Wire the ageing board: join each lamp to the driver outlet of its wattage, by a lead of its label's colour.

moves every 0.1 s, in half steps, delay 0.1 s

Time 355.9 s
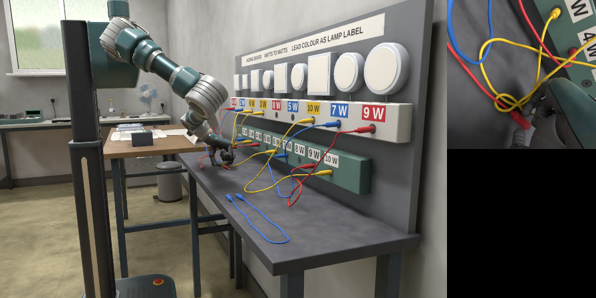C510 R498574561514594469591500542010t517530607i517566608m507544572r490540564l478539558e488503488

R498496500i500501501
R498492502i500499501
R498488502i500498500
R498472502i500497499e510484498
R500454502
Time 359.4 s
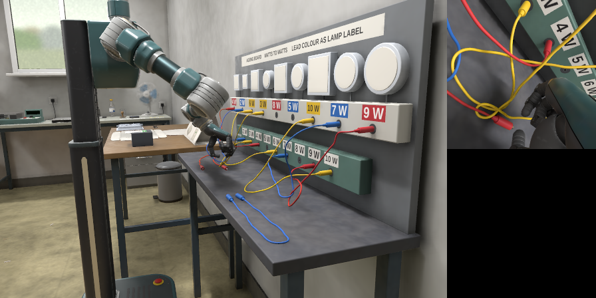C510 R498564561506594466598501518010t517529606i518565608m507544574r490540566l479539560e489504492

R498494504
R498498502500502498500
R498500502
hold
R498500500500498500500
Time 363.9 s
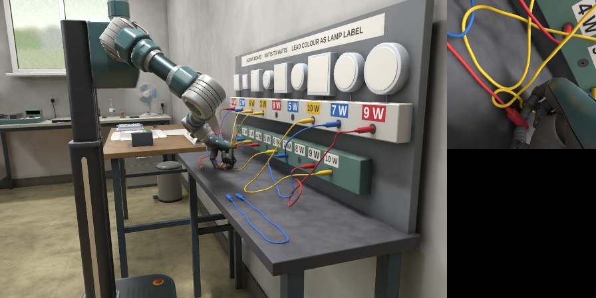C510 R499575552510594468595501532001t518534606i519557608m507544564r491540558l479540552e486503483

R503502452r499502499l500501499
R501504466r499501500
R500504482t500502499i500498499m500500502r500500501l500500501
Rt500498500i499504500m500499507r500499506l501499504e502492496
Rt500495502i499507500m499499509l501498507
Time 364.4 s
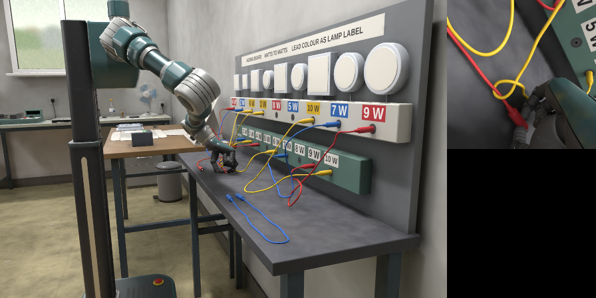C510 R500576542510594468595501532002t518534606i519558608m507544565r490541558l478541552e483499473

Rt500495502i499507500m499499508
Rt499497500m500500502r500500502
Rt500499499i500501500m500500502r500500502l500500502
Rr500500502
Rr500500502
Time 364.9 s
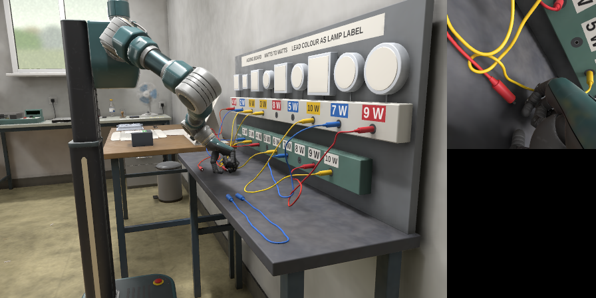C510 R500576542510594468595501532010t517529607i518565608m506543574r490541564l479539559e483499473

hold
R498498502
hold
R500496502
hold
R498498500
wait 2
R492494522
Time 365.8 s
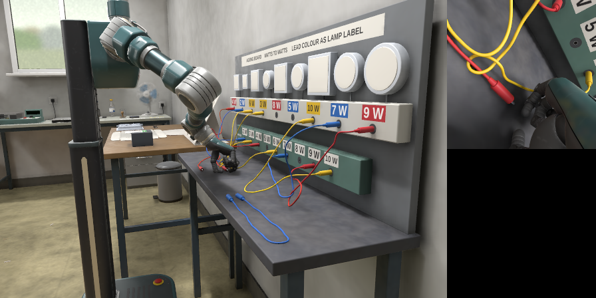C510 R500575542510594468595501532010t518529606i518565608m506543574r490540566l479539560e483498473

R489488544498498500500
R487486558
R487486560500498498500
R487494550e513512542
R490502534500498500500
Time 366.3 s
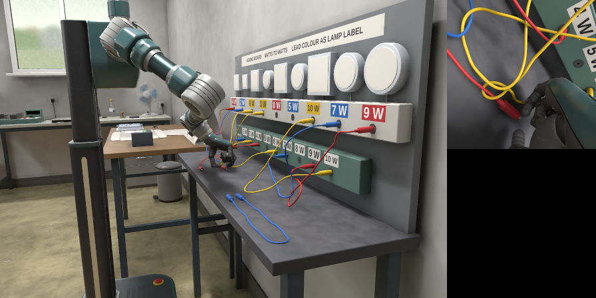C510 R498573554511594468594500533010t518529606i518565608m506543574r490540566l479539560e486503482

R496512516
R498518502
R496518496
R494514498t500503500i500497500
R496510502t500505500i499500500
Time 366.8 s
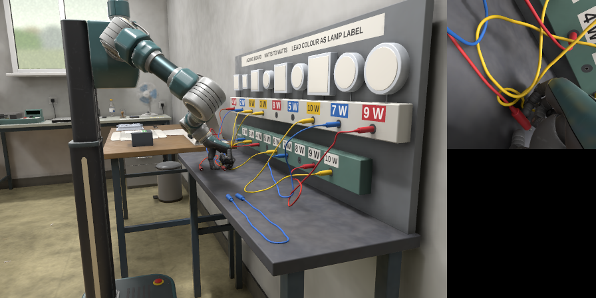C510 R497576557511594468594500534010t518529606i518565608m506543574r490540566l479539560e486505486

R498506502
R500506502
R502506502
Rt500501500i500501501
R502504502
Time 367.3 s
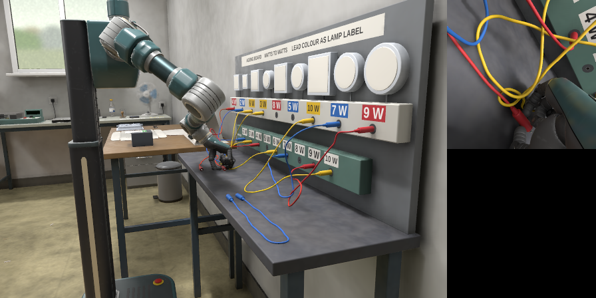C510 R498576557511594468594500534005t517534606i518564607m506543574r490540566l479539560e486505487

Rt501502500
hold
hold
Rt500502501
hold
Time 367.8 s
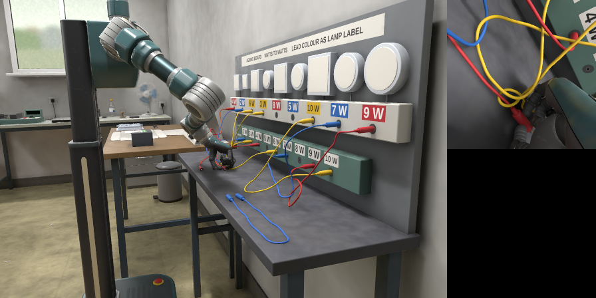C510 R498576557511594468594500534003t517536606i518563606m506543574r490540566l479539560e486505487

R498502502
R500500502
Rt501498500i500499501
Rt501501498i500496499m500500498r500500498l500500498
Rt501505497i501494498m500500497r500500497
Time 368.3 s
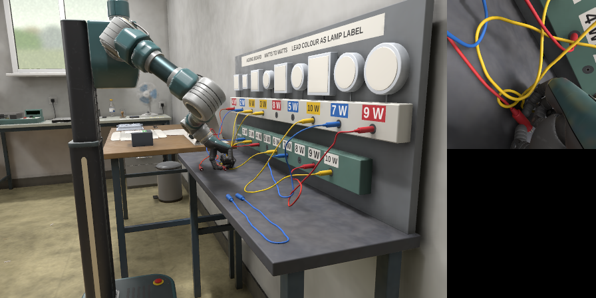C510 R498576557511594468594500534002t517536606i518563607m506543574r490540566l479539560e486505487

Rt501506497i501494498m500500497l501500497
Rt501506497i501494497m500500497r500500497
Rt501505498i501494498m500500497r500500497l501501497
R496500500t501506497i501493497m500500497
Rt500503499i500496499m500500497r500500497l500500498
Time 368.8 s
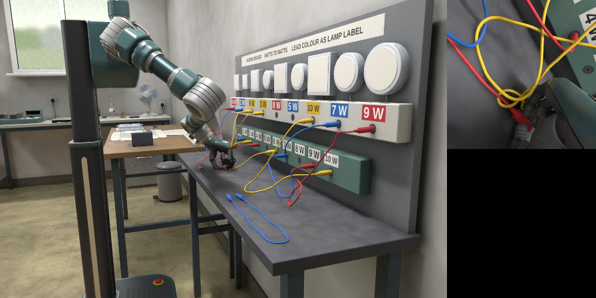C510 R498576557511594468594500534000t518538605i518561606m506543569r490540561l479540555e486505487

Rt500504498i501495498m500500497l500500498
Rt500502499i501497499m500500497r500501497l500500498
Rt500503498i501496498m500500497l500501498
Rt500505497i501494498m500501498
Rt501506497i501493498r499501499l500501499
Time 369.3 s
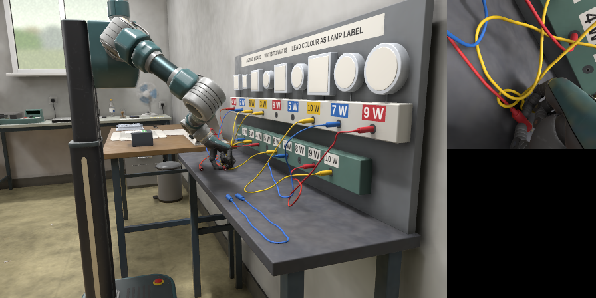C510 R498576557511594468594500534000t518538605i518561607m506543565r490541557l479540553e486505487

Rt501507496i501492497m500501499l500501499
Rt501508496i501491496m500501499r499501499
Rr500501499
hold
Rt501509495
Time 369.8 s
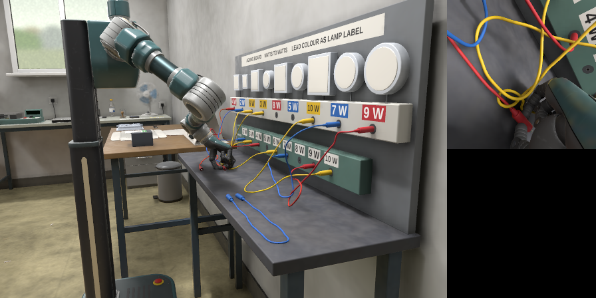C510 R498576557511594468594500534000t518538605i518561607m506545563r490542556l478541551e486505487

R498498500t501510494i502490495
R498494500
R498490492t501508496i502491496
R500488480500502500500t500505498i501495498
R499490462t500503498i500496498
R499494448500504500500t500504498e491478454
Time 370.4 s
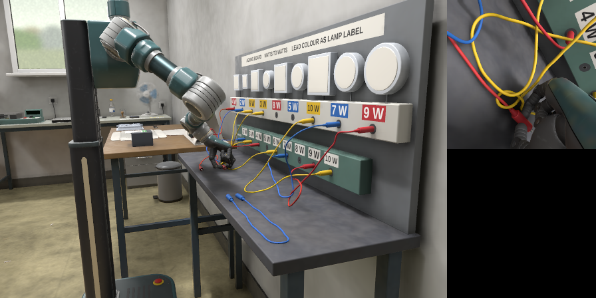C510 R498575555511594467594501533000t518538605i519561607m506545563r490543556l478541551e486504484

R499498438500506500500e489476448
R501498436500506498500e483476444
R501498436500506498500e479476444
R499500434500506500500e477472446
R499500434500506500500
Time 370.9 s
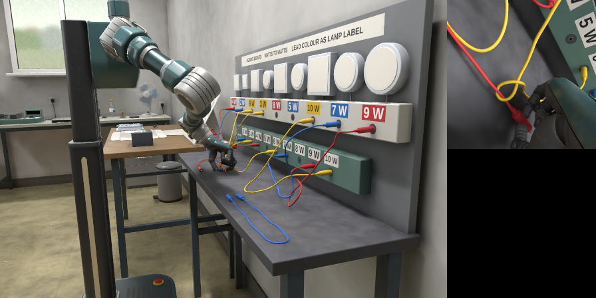C510 R498574539510594467596500529001t518537605i518561607m506545563r490543556l478541551e482498471

R501498434498506500500
R499500436498506500500
R499500436500506500500
R499502444500504500500
R499504456
